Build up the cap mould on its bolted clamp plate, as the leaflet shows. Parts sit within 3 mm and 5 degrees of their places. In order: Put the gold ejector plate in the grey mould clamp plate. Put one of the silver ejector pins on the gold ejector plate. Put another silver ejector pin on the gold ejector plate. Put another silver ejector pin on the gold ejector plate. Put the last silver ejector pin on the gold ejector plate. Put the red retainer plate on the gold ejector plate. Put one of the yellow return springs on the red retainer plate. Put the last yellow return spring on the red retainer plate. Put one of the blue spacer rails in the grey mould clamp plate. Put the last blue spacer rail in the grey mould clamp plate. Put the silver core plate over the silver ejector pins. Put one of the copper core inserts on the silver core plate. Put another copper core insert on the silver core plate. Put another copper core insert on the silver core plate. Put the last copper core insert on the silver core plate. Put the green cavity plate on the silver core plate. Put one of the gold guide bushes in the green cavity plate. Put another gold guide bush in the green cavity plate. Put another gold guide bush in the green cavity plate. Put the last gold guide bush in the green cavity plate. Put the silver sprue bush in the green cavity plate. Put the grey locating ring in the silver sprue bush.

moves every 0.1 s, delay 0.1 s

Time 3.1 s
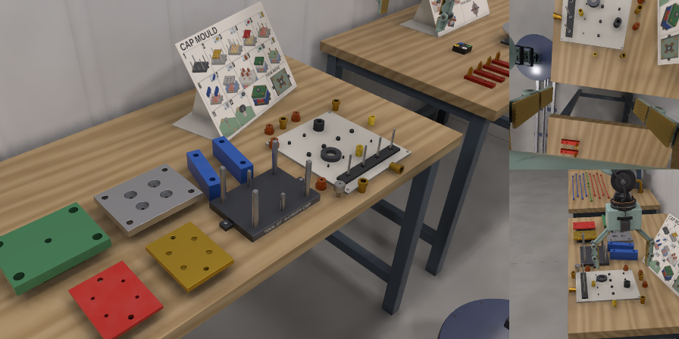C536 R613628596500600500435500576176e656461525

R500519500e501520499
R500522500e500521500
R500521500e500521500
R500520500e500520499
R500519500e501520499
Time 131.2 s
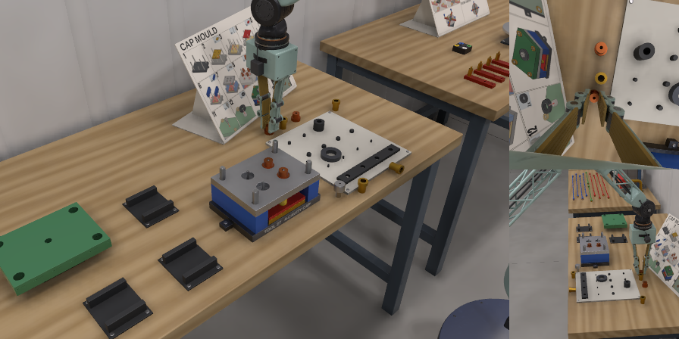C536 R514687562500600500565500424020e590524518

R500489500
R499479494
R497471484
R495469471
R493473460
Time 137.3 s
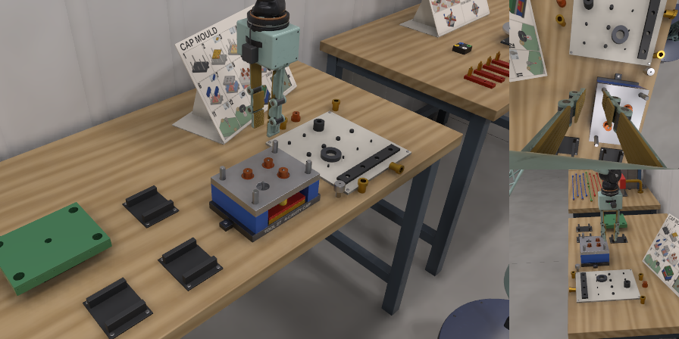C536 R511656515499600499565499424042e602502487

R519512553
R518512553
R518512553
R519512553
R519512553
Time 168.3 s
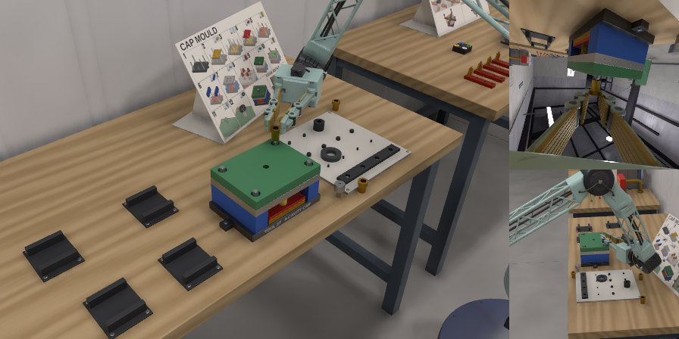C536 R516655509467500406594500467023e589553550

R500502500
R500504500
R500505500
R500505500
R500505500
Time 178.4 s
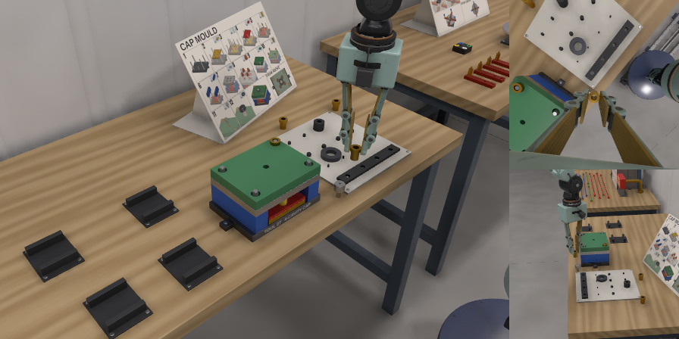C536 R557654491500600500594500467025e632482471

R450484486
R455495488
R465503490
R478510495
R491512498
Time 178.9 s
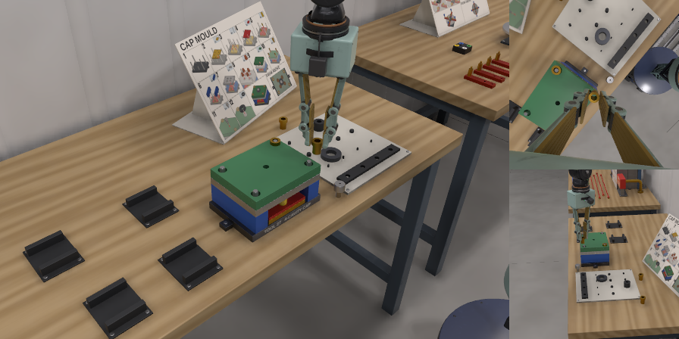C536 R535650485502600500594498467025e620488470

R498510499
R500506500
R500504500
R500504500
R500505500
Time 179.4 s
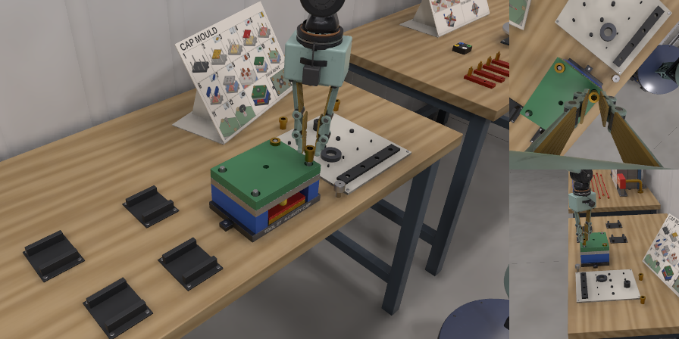C536 R534654485500600500594500467025e618489470

R500504500
hold
hold
hold
R500502500
R500504500
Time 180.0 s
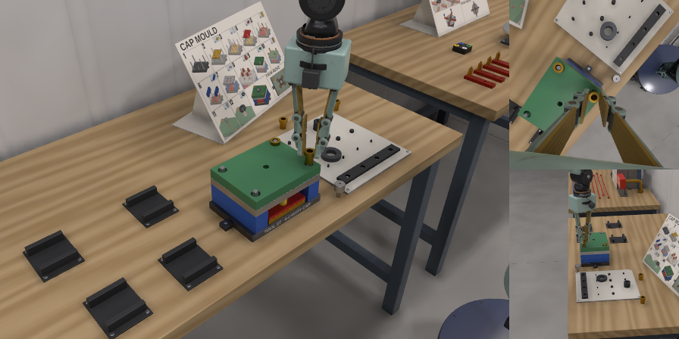C536 R534655485500600500594500467025e617489470

R500505500
R500504500
hold
hold
hold
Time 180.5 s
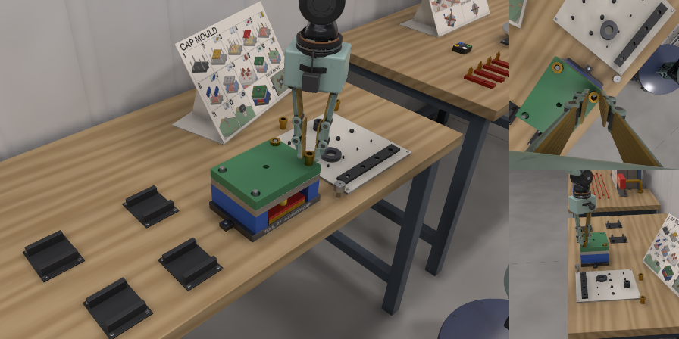C536 R533657485500600500594500467025e616490470

R500503500
R500506500
R500510500
R500510500
R500509500
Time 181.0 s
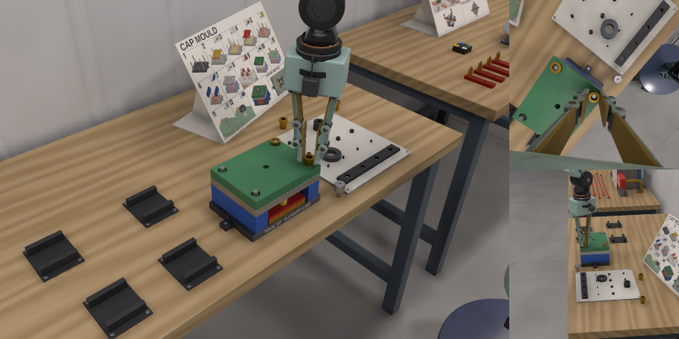C536 R534661484500600500594500467025e614491471

R500505500
R500503500
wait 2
R500500500500500500521
hold
R500499500
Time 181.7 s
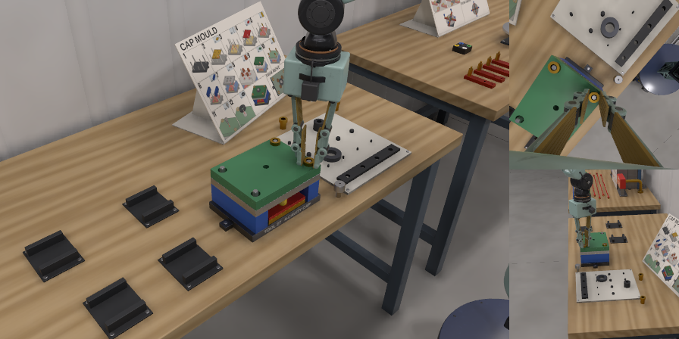C536 R534662484500600500594500467025e613491471

R500497500
R500491500
R500485502
R499480508
R498480516
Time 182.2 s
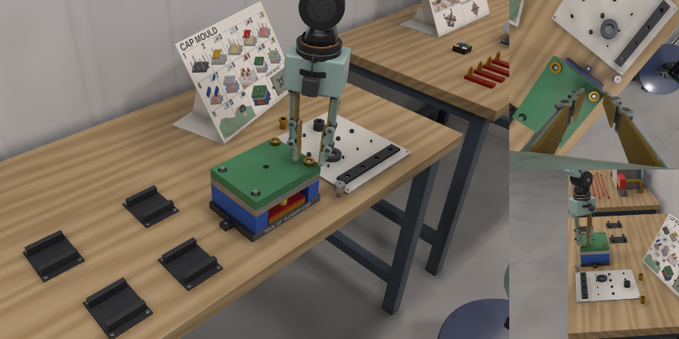C536 R533657485500600500594500467046e617489471

R496488530
R495498543
R494506551
R494510552
R494512552
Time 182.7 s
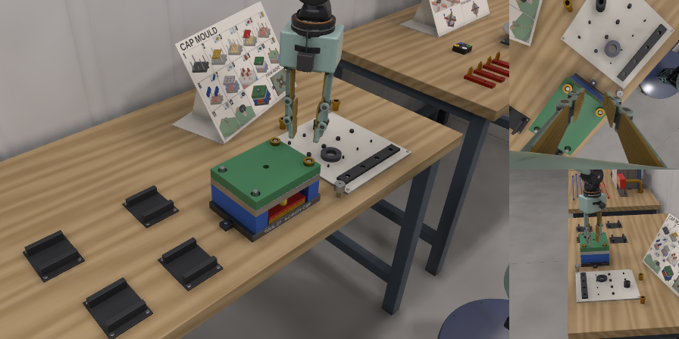C536 R531654505500600499594499467046e615492482

R493513552
R494513552
R494513552
R494512552
R494512552
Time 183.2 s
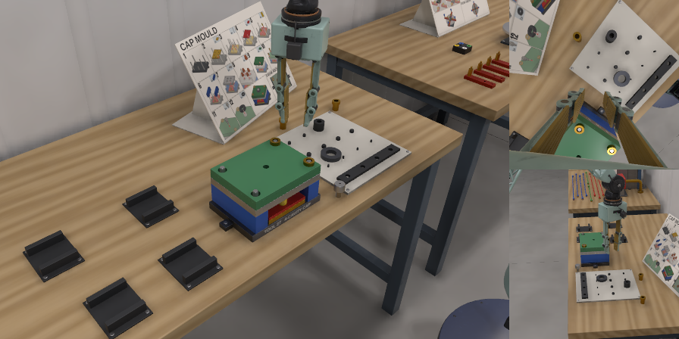C536 R528661535501600498594499467046e609500498

R493513552
R493514552
R494515550
R495517546
R496520536
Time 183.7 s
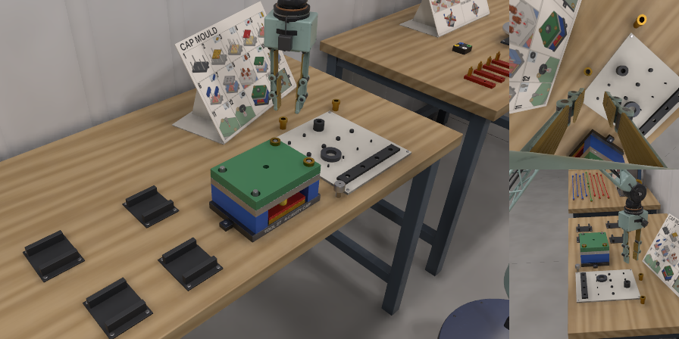C536 R526667559501600498594499467046e603510514

R497521525
R498516513
R499512506
R499507501
R500504500
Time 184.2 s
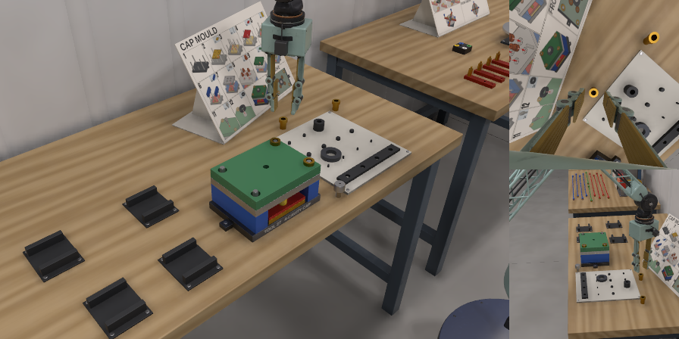C536 R525676568500600499594499467046e600516520

hold
R500500500
hold
hold
R500506500
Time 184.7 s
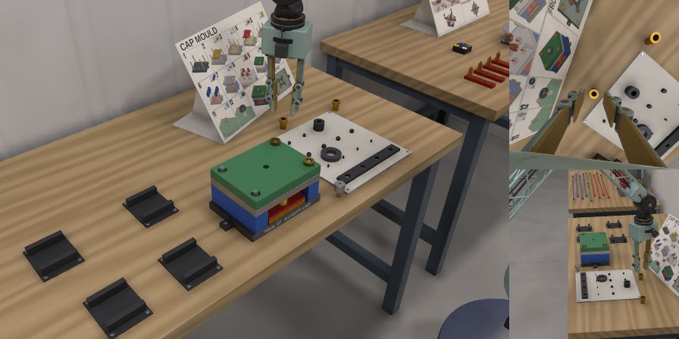C536 R525676568500600500594500467046e600516519

R500512500
R500516500
R500514500
R500511500
R500507500
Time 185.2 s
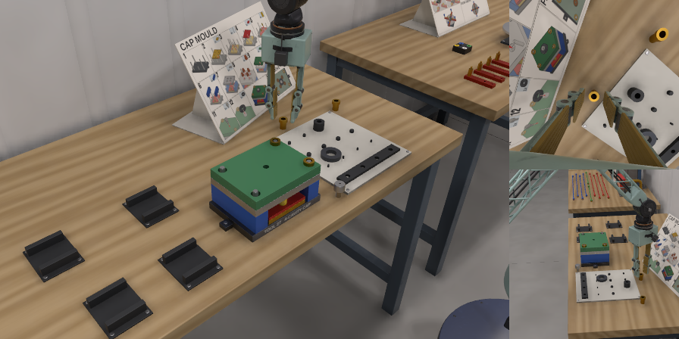C536 R525683568500600500594500467046e597519521

R500503500
hold
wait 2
R499500500500500500460
R499500500500500500460
R500500500500500500460
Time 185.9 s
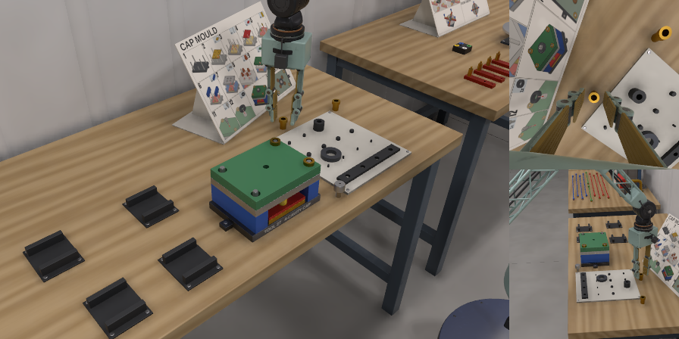C536 R524684568500600500594500467046e597519521

R500500500500500500460
R500500500500500500468
hold
hold
hold
R500496500
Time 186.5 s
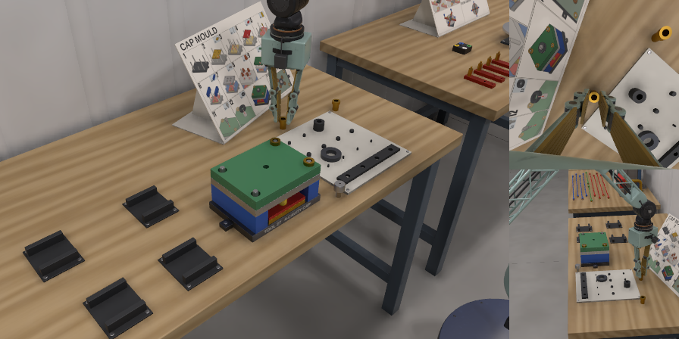C536 R524684568500600500594500467023e597519521

R500489500
R498479494
R493471484
R488470472
R483474462
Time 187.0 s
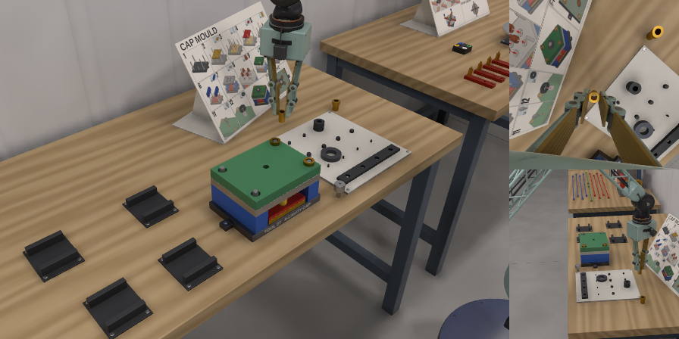C536 R522673562499600500594501467023e600513515

R481481455
R479484453
R479484453
R480485453
R480485453
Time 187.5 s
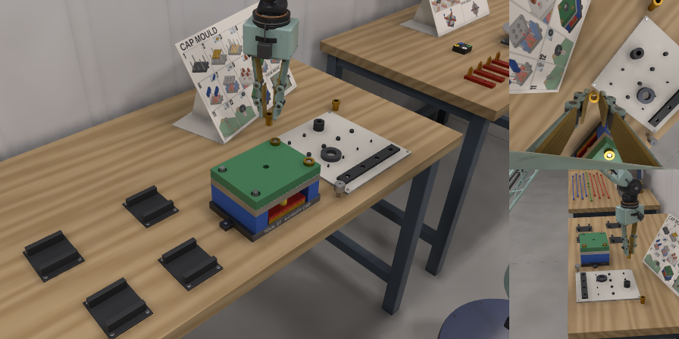C536 R511664538500600501594500467023e598509499

R479485453
R479485452
R479485452
R480485453
R480485453
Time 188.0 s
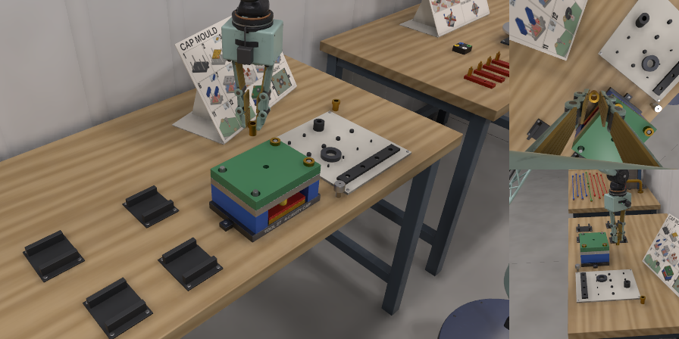C536 R500655513500600501594500467023e595507485

R479485453
R479485453
R479487454
R480490454
R482497460
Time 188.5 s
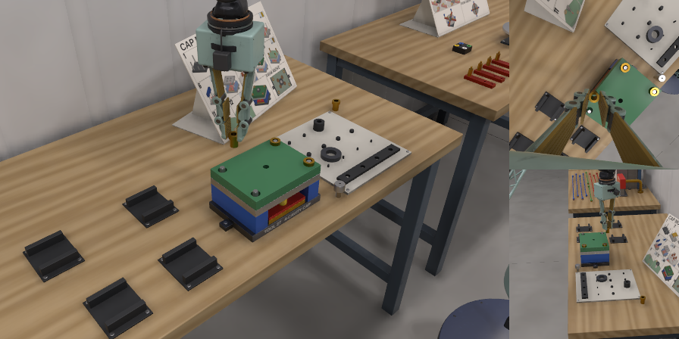C536 R488648488501600501594500467023e591508472

R487506469
R492512481
R496513492
R499510499
R500506500
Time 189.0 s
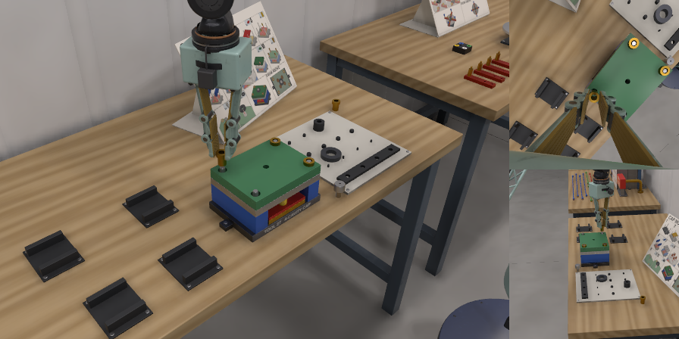C536 R484653479501600500594499467023e587511468

R501504500
R500504500
R500504500
R500504500
R500503500
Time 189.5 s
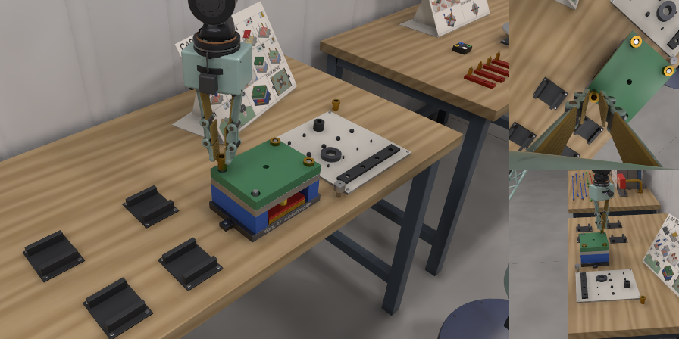C536 R484655479500600500594500467023e586512468

hold
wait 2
R500501500
R500504500
R500506500
R500507500
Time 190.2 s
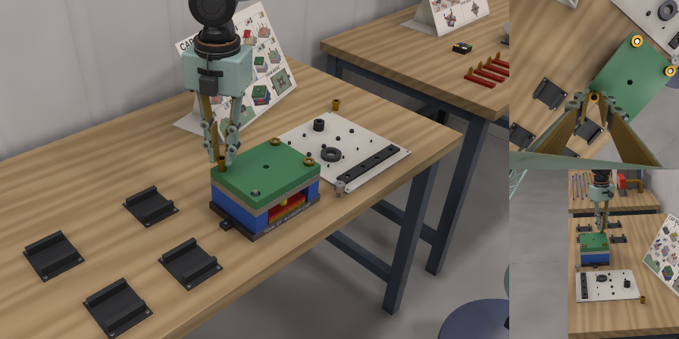C536 R484657479500600500594500467023e585513468

R500510500
R500513500
R500511500
R500506500
R500502500500500501500
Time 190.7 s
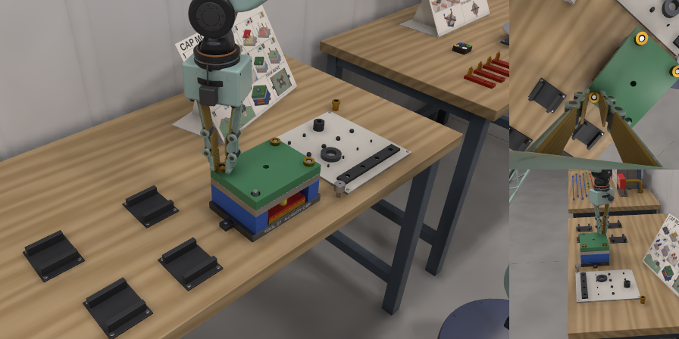C536 R484662479500600500594499467023e583514468

hold
hold
R500501500500500500522
R500500500
hold
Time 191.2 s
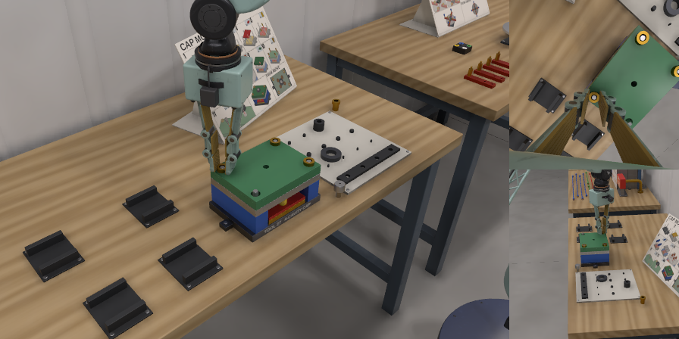C536 R484662479500600499594500467025e584514468

R500497500
R500491500
R501483501
R506478508
R512478518
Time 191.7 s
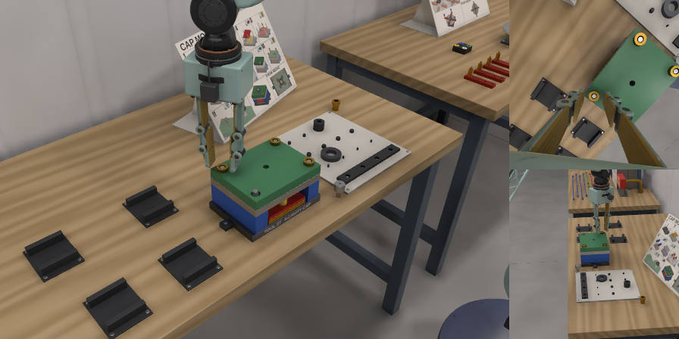C536 R485657479499600500594501467046e587511469

R521485531500500499500
R528495541
R532503546
R533506547
R532508547
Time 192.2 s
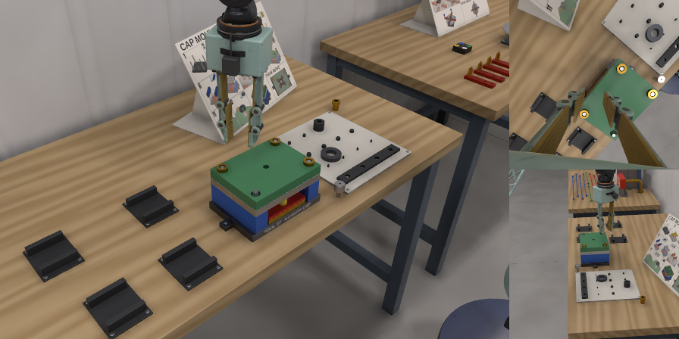C536 R498653498499600499594500467046e597504479

R532507547
R532507546
R532508546
R533508546
R532507546
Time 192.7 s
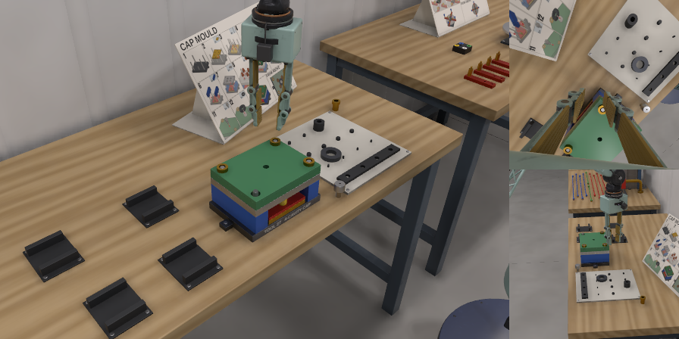C536 R515657522499600499595500467046e605501492

R532507546
R532507546
R532508546
R532508547
R532508546
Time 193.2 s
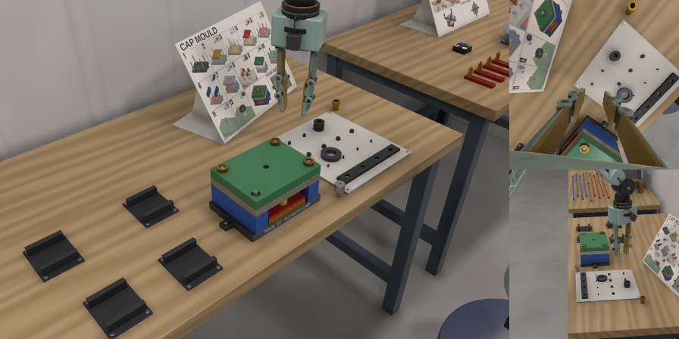C536 R532661546499600498595500467046e613500505

R533508546
R532508546
R532508547
R532508546
R532508546
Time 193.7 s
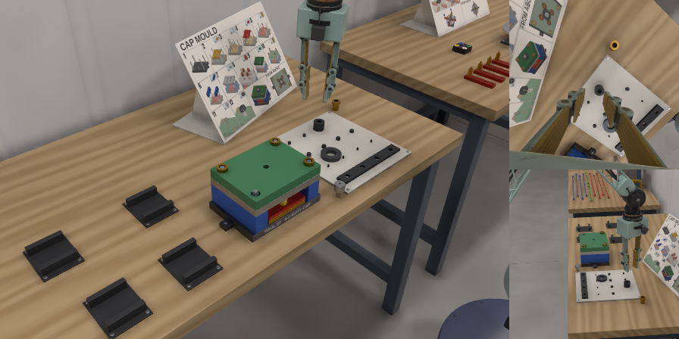C536 R550665571499600498595500467046e620501519

R531509546
R529511544
R524515536
R518518526
R510517515
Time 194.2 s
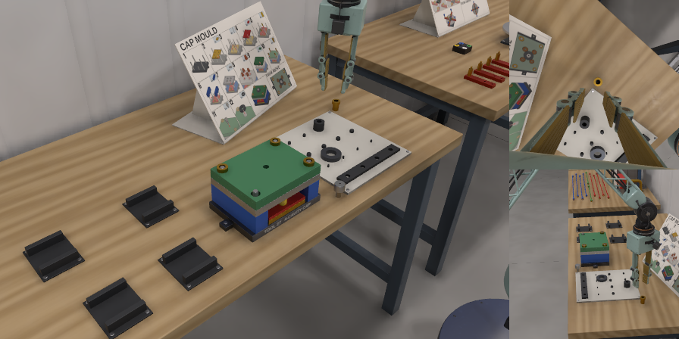C536 R565671592499600498594500467046e625506533

R505513507
R501509502
R500505500
hold
hold
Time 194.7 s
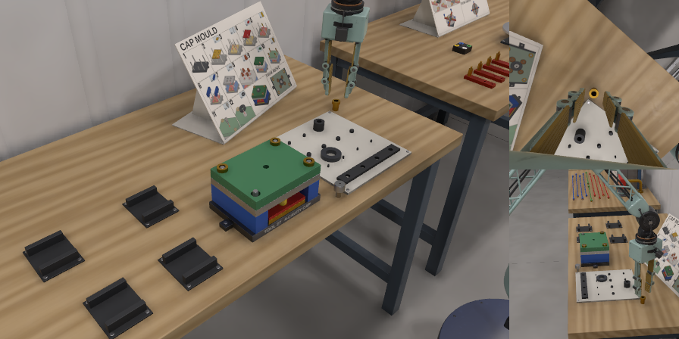C536 R567677595500600499594500467046e624508535

hold
R499505500
R499511500
R500516501
R500515501
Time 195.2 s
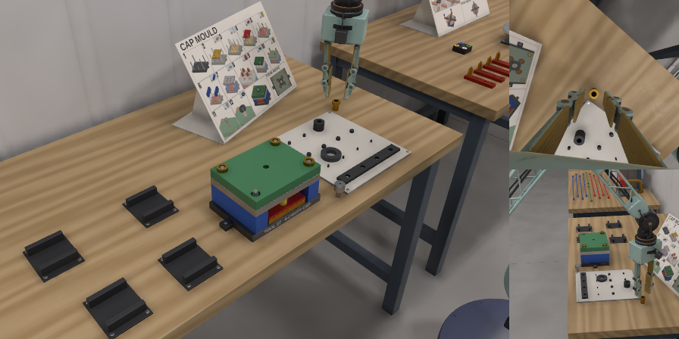C536 R567680595500600500594499467046e622510536

R500512500
R500507499
R500502500
hold
hold
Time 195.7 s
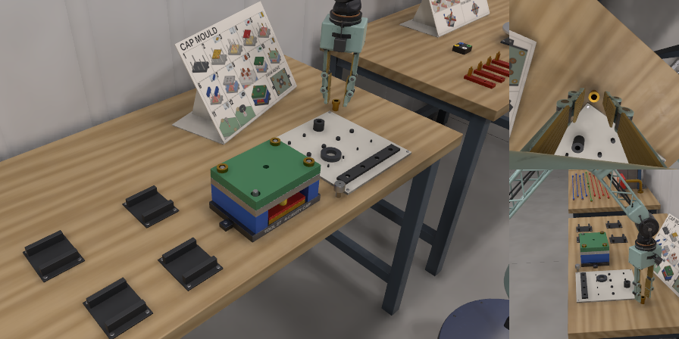C536 R567684595500600500594500467046e621512538

R500500500
R500500500500500500460
R500500500500500500460
R500500500500500500460
R500500500500500500462
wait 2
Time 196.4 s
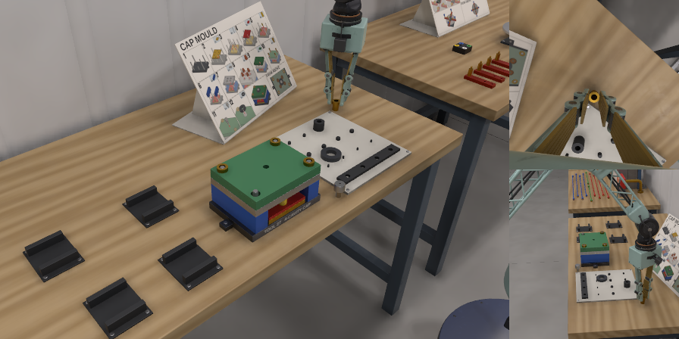C536 R567684595500600500594500467023e621512538

R500499500
R500492500
R499483498
R495474487
R489472475
R483475463
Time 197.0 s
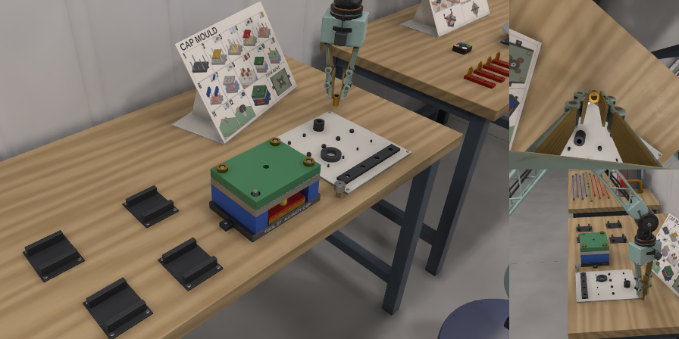C536 R566676592500600500594500467023e623506531

R479481454
R477486450
R477487449
R477489449
R477489449
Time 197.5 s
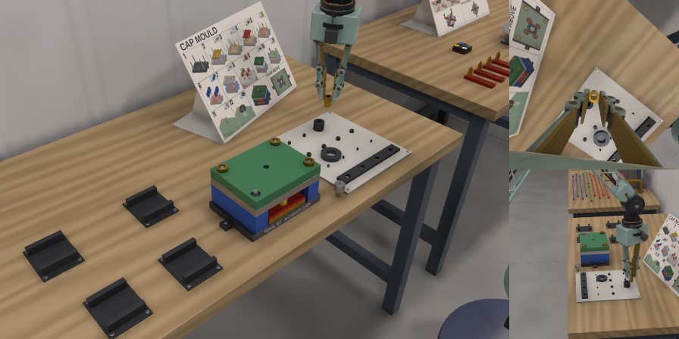C536 R554667567501600502594500467023e620499513

R477488449
R477488449
R476489449
R476489449
R477488449
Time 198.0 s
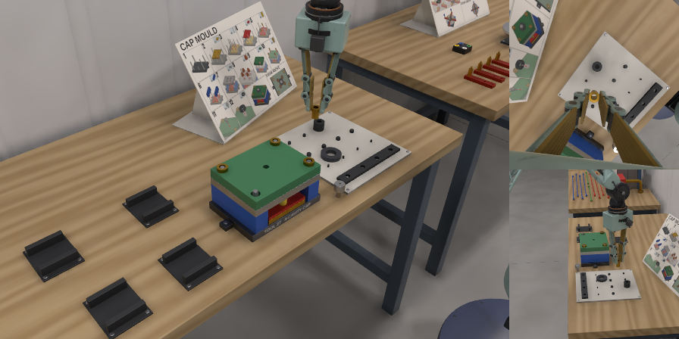C536 R540660538501600502594500467023e616495497

R477488449
R476489450
R476489450
R477489449
R476488449
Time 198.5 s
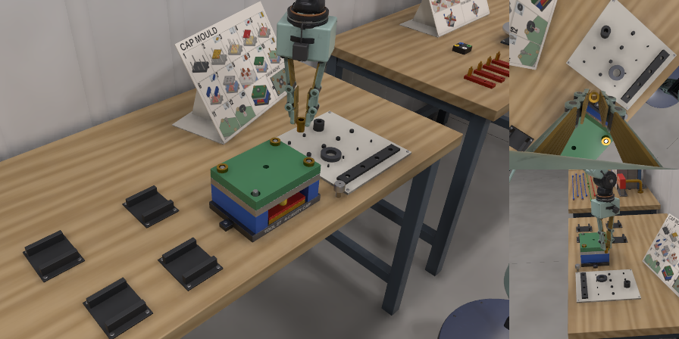C536 R528654512501600501594500467023e613493483

R476488449
R476489449
R476489449
R477489449
R477489450
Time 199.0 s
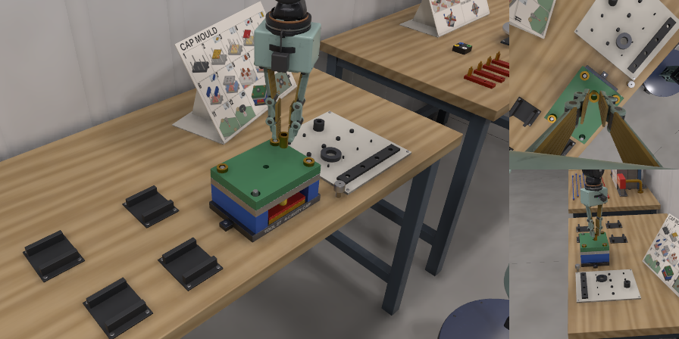C536 R517648487501600501594500467023e609494469

R476490450
R476494451
R478500453
R483511463
R488518475
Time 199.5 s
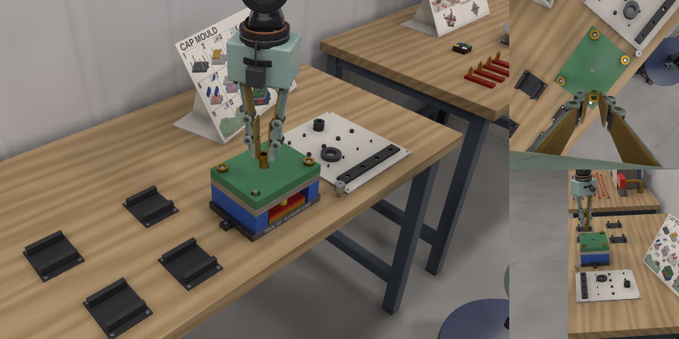C536 R505645462501600501594499467023e602498458

R493520489
R498515497
R500509501
R500505501
R500504500
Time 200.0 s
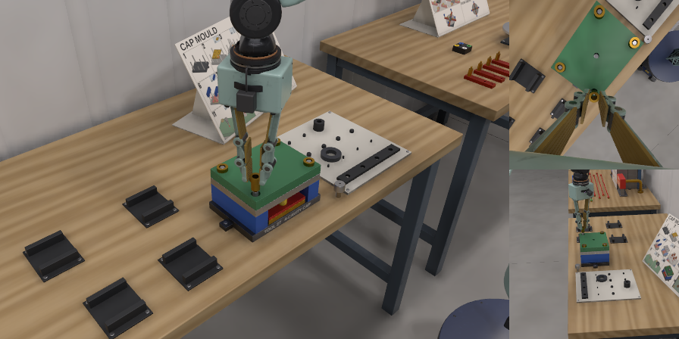C536 R502653458500600500594500467023e599500457

R500504500
R500505500
R500504500
hold
hold
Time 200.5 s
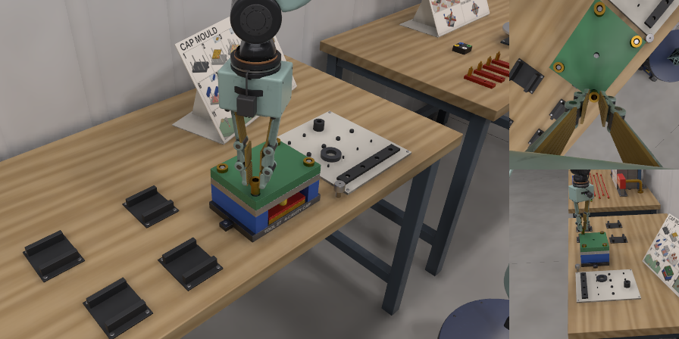C536 R502655458500600500594500467023e598501457

hold
R500502500
R500504500
R500506500
R500506500
R500510500
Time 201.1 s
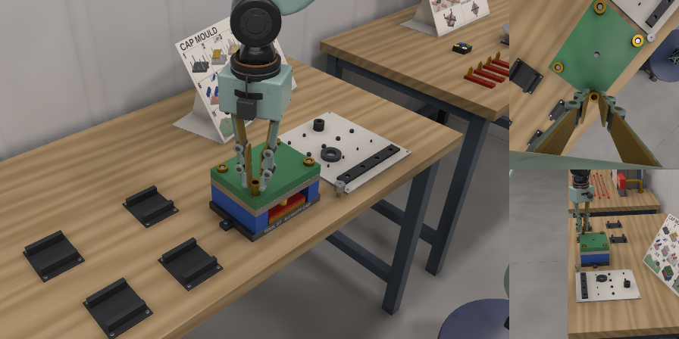C536 R502657458500600500594500467023e597502457

R500513500
R500511500500500501500
R500506500
hold
R500501500
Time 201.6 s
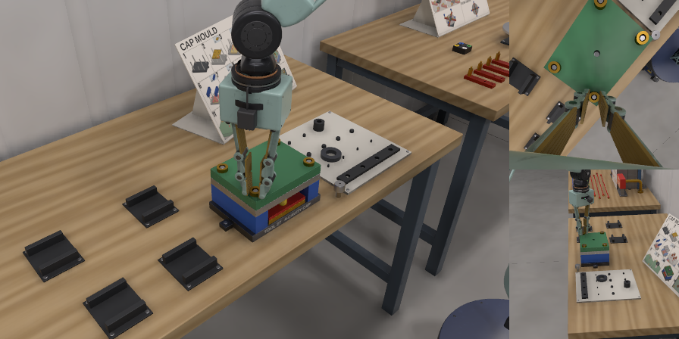C536 R502662458500600500594500467023e595503457

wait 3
R500500500500500500525
hold
R500499500
R500497500
R500490500
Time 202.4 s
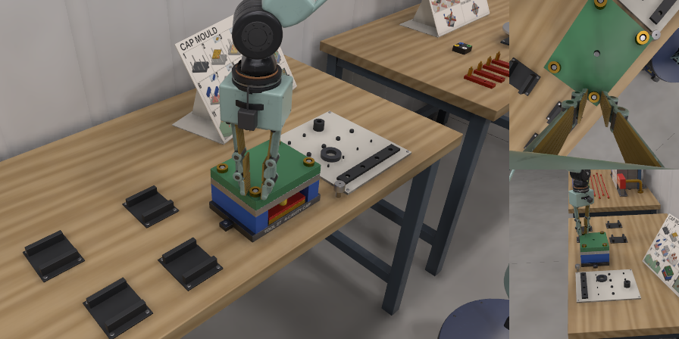C536 R502661458500600500594500467046e595503457

R502483501
R509476506
R519475512
R533481520
R542490526
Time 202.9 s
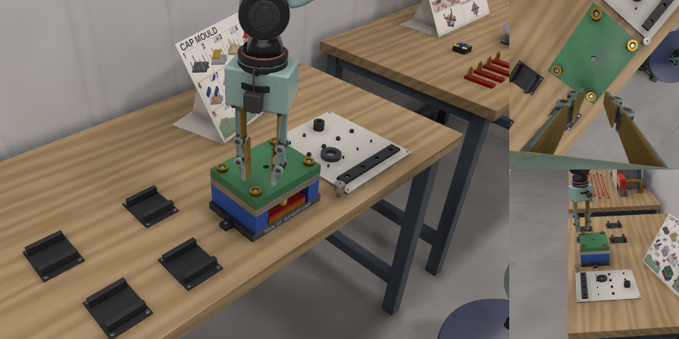C536 R508651461499600500595501467049e606495459

R547497530
R549499530
R549502530
R548505530
R547511529
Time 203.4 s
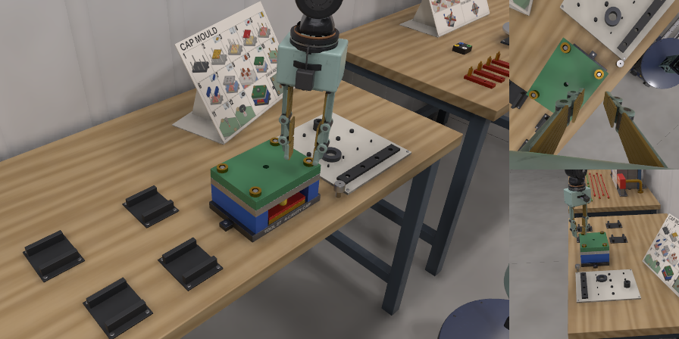C536 R533651476498600499594502467049e623486466

R545517528
R538528523
R529538518
R516540510
R507535505
